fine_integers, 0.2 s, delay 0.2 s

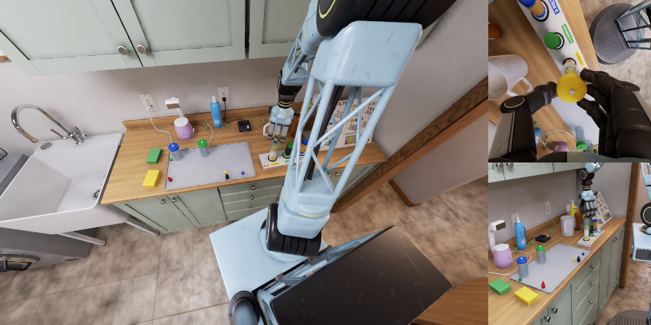R 493 -239 1127, -2 1 -100, -74 68 2, 50, tips 0 -34 176, 30 27 177, 0 39 179, -30 26 177. Camera 6 173 1732, 53 -24 -81, -41 -91 0
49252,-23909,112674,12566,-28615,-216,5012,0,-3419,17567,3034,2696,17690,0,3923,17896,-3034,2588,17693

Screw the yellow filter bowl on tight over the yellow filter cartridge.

49250,-23889,106416,12560,-28627,-211,3517,0,-2321,17292,3034,2589,17689,0,2099,17494,-3034,2546,17638
